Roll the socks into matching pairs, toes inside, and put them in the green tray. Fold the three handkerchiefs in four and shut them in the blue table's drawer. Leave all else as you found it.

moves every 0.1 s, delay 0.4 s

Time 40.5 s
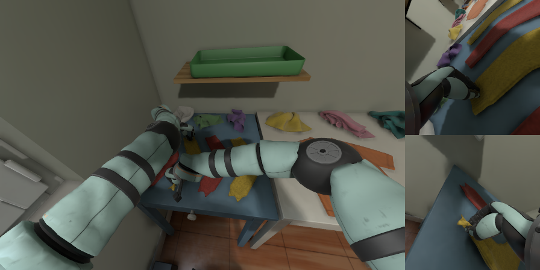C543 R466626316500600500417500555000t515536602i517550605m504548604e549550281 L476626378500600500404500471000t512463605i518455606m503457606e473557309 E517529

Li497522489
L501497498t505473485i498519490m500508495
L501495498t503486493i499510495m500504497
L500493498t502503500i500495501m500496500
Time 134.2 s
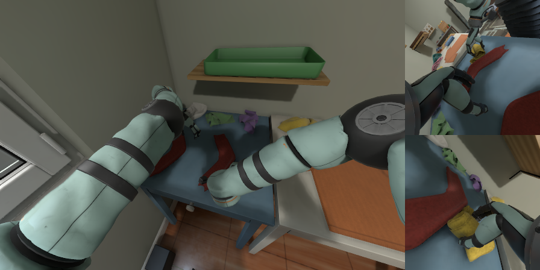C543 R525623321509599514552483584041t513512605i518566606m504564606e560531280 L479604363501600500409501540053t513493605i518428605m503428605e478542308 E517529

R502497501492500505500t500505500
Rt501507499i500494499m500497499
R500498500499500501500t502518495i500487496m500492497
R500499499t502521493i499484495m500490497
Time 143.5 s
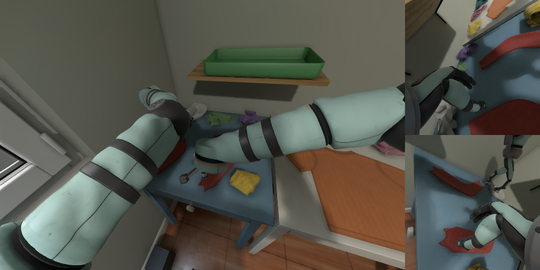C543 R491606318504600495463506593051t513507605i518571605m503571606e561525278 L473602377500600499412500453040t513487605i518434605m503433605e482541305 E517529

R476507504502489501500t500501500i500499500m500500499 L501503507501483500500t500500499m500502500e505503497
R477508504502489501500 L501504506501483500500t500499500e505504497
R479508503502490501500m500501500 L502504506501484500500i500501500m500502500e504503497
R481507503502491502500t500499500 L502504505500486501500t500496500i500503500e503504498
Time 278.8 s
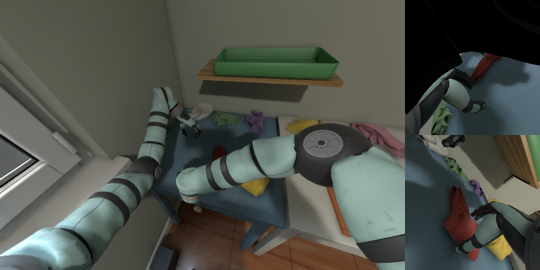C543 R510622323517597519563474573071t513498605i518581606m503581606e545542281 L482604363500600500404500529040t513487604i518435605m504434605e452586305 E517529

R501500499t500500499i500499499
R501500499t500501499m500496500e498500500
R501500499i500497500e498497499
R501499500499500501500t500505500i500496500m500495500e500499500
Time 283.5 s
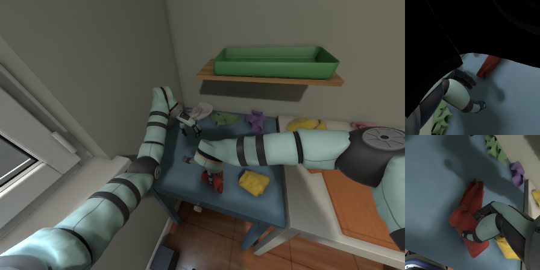C543 R503621316484593467542537583013t513525605i517550605m503549605e565546281 L481604363500600500404500529040t513487604i518435605m504434605e452586305 E517529

R500497503491496504500
R500496504491496504500
R501497504491496504500
R502498504490497504500
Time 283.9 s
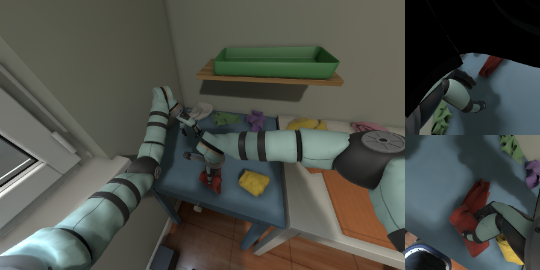C543 R502620316482588455534548581012t513525605i517550605m503548605e566547281 L481604363500600500404500529040t513487604i518435605m504434605e452586305 E517529

R502499504490498503500
R503500505489499503500
R504500507488499504500
R504501508488499504500
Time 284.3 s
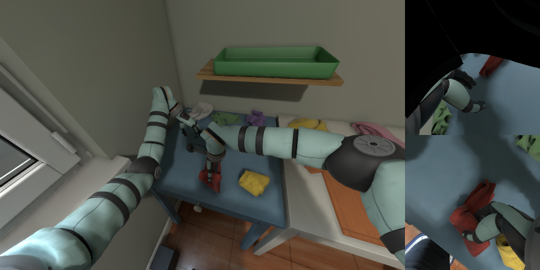C543 R502619317480579442525561575012t513525604i517550605m503548605e564550281 L481604363500600500404500529040t513487604i518435605m504434605e452586305 E517529

R504502507488499504500
R504502503491500503500
R503499501496500501500
R502497499499500500500
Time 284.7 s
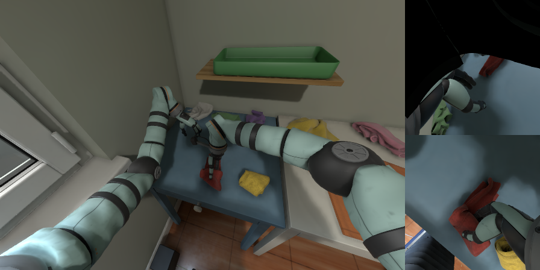C543 R503619320477564427519577561012t513525604i517550605m503548605e554555281 L481604363500600500404500529040t513487604i518435605m504434605e452586305 E517529

hold
hold
hold
R501498497
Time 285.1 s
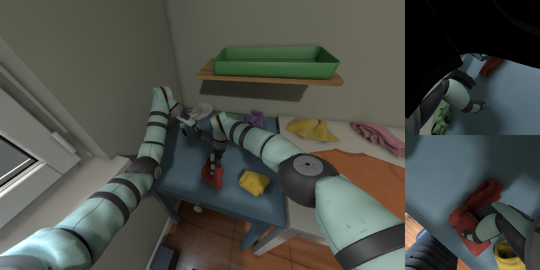C543 R504620323476555420516584552012t513525604i517550605m503548605e544559279 L481604363500600500404500529040t513487604i518435605m504434605e452586305 E517529

R502498498501499500500
R502498499504499499500t499500500i500502500m500503500e506494502
R503498501508499497500t499498500i500505500m500507500
R504498502512499497500t500497500i500506500m500508500
R503498503514499497500t500497500i500505500
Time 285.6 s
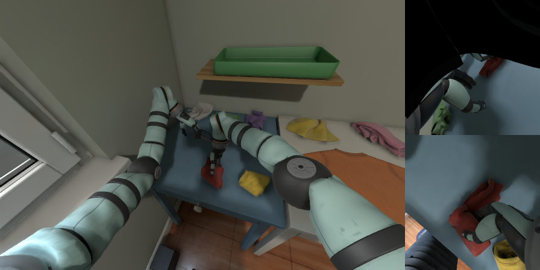C543 R504619323476555420516584552012t513525604i517550605m503548605e542559279 L481604363500600500404500529040t513487604i518435605m504434605e452586305 E517529

R502497503513500497500
R501497502513500497500m500502500
R501498501513500496500t500499500
R502498501513500496500t500499500i500501500m500502500
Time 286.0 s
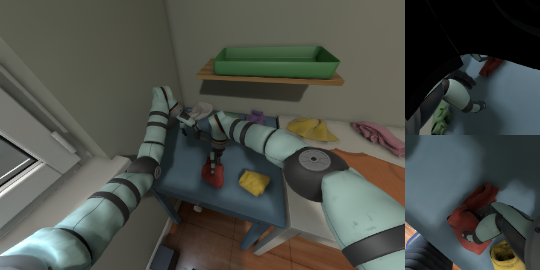C543 R505620325480566428518575564020t513523605i517555605m503555605e552552281 L481604363500600500404500529040t513487604i518435605m504434605e452586305 E517529

R502498501513500497500m500501500
R501499500512500497500t500498500i500502500m500502500
R501498500511500497500m500501500
R501498500510500497500t500497500i500502500m500502500
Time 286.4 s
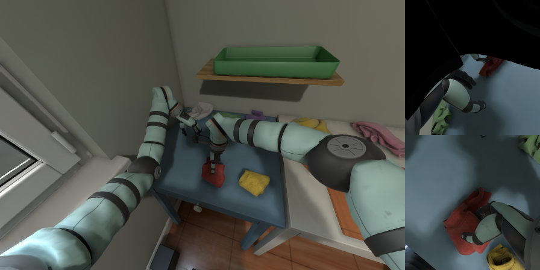C543 R505620327483579440522562576024t513522604i518557605m503557605e556548282 L481604363500600500404500529040t513487604i518435605m504434605e452586305 E517529

R501499499509500497500
R501497499507500498500t500496500i500504500m500504500
R500494498505500499500i500503500m500503500
R500492496504500499500t500496500i500504500m500504500
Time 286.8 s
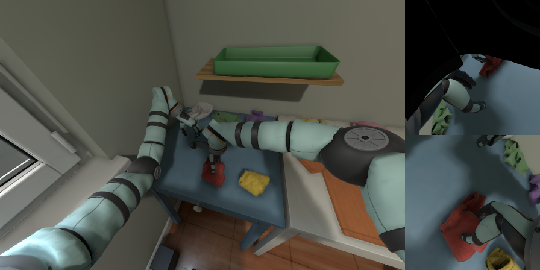C543 R506620328488590458524544586027t513520604i518559605m503559605e560543282 L481604363500600500404500529040t513487604i518435605m504434605e452586305 E517529

R500489496504500499500t500496500i500504500m500504500
R500488497503500499500t500496500m500504500
R500490497502500499500t500496500i500504500m500504500
R501492498
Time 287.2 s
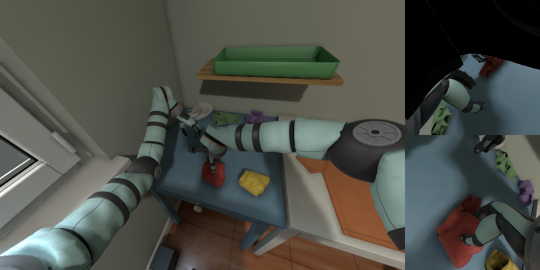C543 R506619329491594467526534590034t512516604i518563605m503563605e561540281 L481604363500600500404500529040t513487604i518435605m504434605e452586305 E517529

R501495498
hold
hold
hold
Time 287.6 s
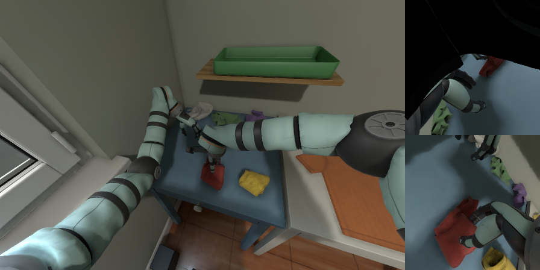C543 R506615328492595471526530592043t512512604i518567605m503567605e561537281 L481604363500600500404500529040t513487604i518435605m504434605e452586305 E517529

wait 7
R499498497502500500500t500498500i500501500m500501500
R498498496505501499500i500502500m500502500
R498497494508502498500t500495500i500504500m500504500
R497497492510502497500t500498500i500502500m500502500
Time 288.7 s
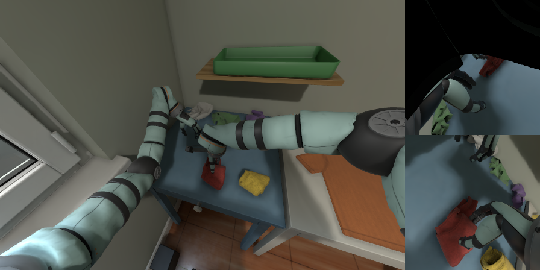C543 R506615328492595471526530592045t512511604i518568605m503568605e561536281 L481604363500600500404500529040t513487604i518435605m504434605e452586305 E517529

R496497491511501497500t500494500i500506500m500506500
R495497491512501496500t501498500i500502500m500502500
R496498491511501496500t501493500i500507500m500507500
R497500492510501497500t500497500i500502500m500502500
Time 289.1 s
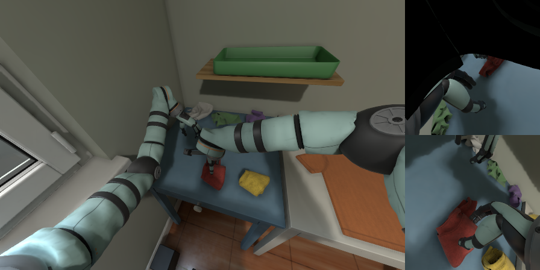C543 R505615327493597478528523593049t512509604i518570605m503570605e561535281 L481604363500600500404500529040t513487604i518435605m504434605e452586305 E517529

R498505492510500497500t500492500i500507500m500507500
R499508493510500497500t500497500i500502500m500503500
R499510494509500497500t500493500i500507500m500507500
R500511495506500497500t500497500i500503500m500503500
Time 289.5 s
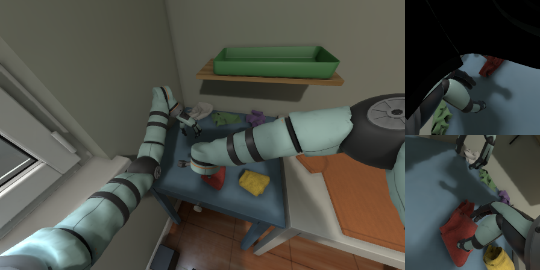C543 R503614324499600497530504595060t513503605i518576606m503576605e555530280 L481604363500600500404500529040t513487604i518435605m504434605e452586305 E517529

R500510496503500499500t500497500i500503500m500503500
R500508498
R501507499t500504501i500498501m500499500
R501507499499500500500t500502500i500499500
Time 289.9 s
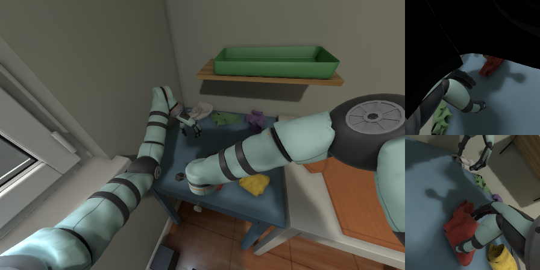C543 R502619322503599511530489595073t513497605i518582606m503582606e550532280 L481604363500600500404500529040t513487604i518435605m504434605e452586305 E517529

R501506498t500505501i500497501
R501504498499500501500t500514501i500492501m500496500
R500501499499500501500t500501499i500498499m500497500
Rt500500499m500495500
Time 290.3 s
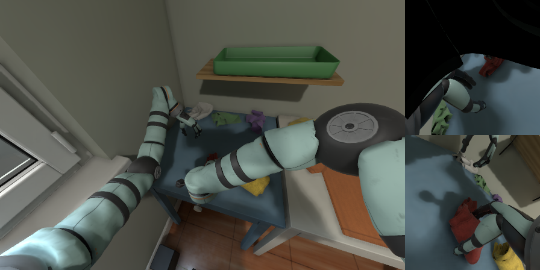C543 R502623322504599512530487595074t513497605i518583606m503583605e549535280 L481604363500600500404500529040t513487604i518435605m504434605e452586305 E517529

R501500500498500500500t500497499i500500499
R501499501497500501500t500502499i500496500m500495500
R501498502i500494500m500495500
R502499502498500501500t500503500m500495500
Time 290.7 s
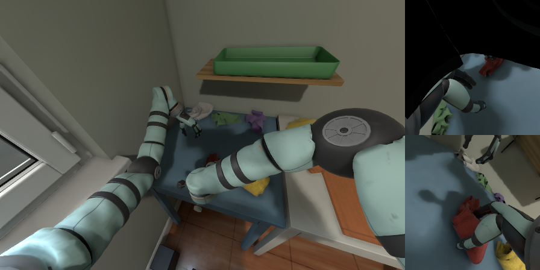C543 R502625322503599511530489595063t513504605i518580606m503580605e549536280 L481604363500600500404500529040t513487604i518435605m504434605e452586305 E517529

R502499502497500501500t500504500i500495500m500495500
R502498502497500501500t500505500i500494500m500495500
R502498502497500501500i500494500m500495500
R501499502497500501500t500504500i500494500m500495500
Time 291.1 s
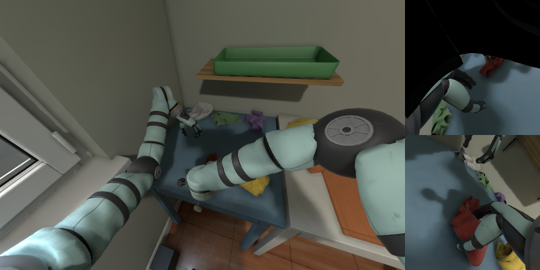C543 R502624322503600509530491595061t513504604i518578605m503577605e550536281 L481604363500600500404500529040t513487604i518435605m504434605e452586305 E517529

R501498502495500502500t500504500i500494500m500495500
R502498502493500503500t500505500i500494500m500495500
R502498502492500503500i500494500m500495500
R502497502490500503500t500504500i500495500m500496500
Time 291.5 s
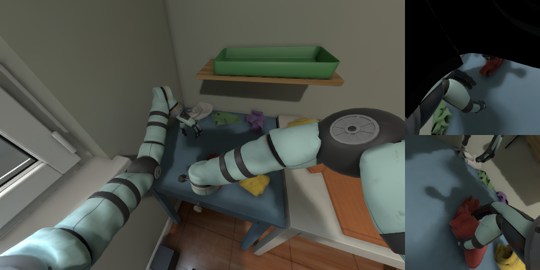C543 R503624324502600505530495595052t513508604i518573605m503572605e552536281 L481604363500600500404500529040t513487604i518435605m504434605e452586305 E517529

R502497503488500504500t500504500i500495500m500496500
R502498503488500505500i500495500m500496501
R502498503488500504500t500504500i500495500m500496501
R502498503487500504500t500504500i500495500m500496501
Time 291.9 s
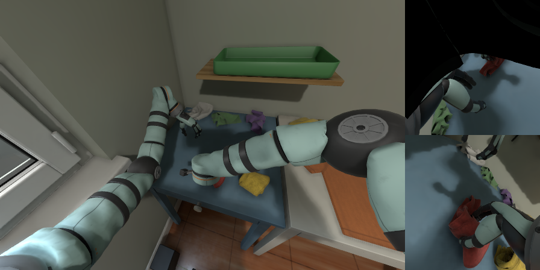C543 R503623325498600494531506595041t513513604i518567605m503566605e555537281 L481604363500600500404500529040t513487604i518435605m504434605e452586305 E517529

R502499502487500505500t500504500i500496500m500495500
R502500502488500505500t500504500i500496500m500495500
R502500503487500504500t500504500i500496500m500495500
R502500504486500504500t500504500i500496500m500496500
